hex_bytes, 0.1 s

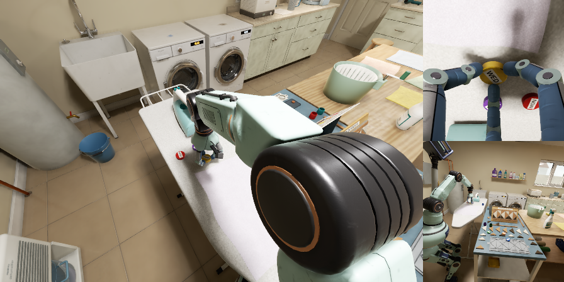R -21 528 355, 1 100 -1, -100 1 -3, 30, tips 0 -24 145, 21 11 145, -18 11 145. Base. Camera 665, 0 77 64, 100 0 0

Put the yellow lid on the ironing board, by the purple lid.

7F282385A7FE7FA7EDE458007F380681380C80D7EC80380A800800800
